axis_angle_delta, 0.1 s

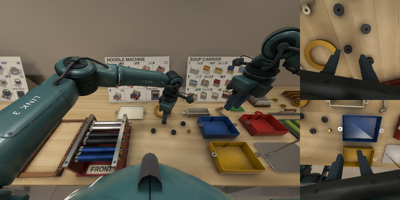R 377 -309 224, -1 1 -100, 26 -96 -1, 32. L 449 -89 80, 0 -1 -100, -86 51 0, 44. Base. Head 0 42. Camera 113 0 492, 74 0 -67, 0 -100 0

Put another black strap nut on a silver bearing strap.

right position: 0.0 0.0 0.0
left position: 0.7 0.5 -2.1; rotation: 0.77 -0.63 0.10 0.7
base: 0.0 0.0 0.0
